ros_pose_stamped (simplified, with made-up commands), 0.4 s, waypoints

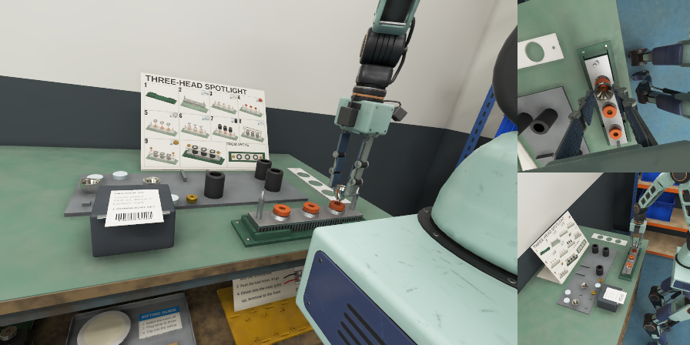R 358 -138 109, 0 0 -100, -100 -1 0, 38. Base. Camera -35 293 291, 83 -45 -33, -42 -90 15
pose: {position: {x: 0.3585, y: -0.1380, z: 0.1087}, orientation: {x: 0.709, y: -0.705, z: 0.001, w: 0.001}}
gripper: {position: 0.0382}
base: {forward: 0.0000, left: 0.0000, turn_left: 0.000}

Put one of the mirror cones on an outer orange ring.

pose: {position: {x: 0.3602, y: -0.1400, z: 0.1015}, orientation: {x: 0.709, y: -0.705, z: 0.001, w: 0.001}}
gripper: {position: 0.0319}
base: {forward: 0.0000, left: -0.0001, turn_left: 0.000}
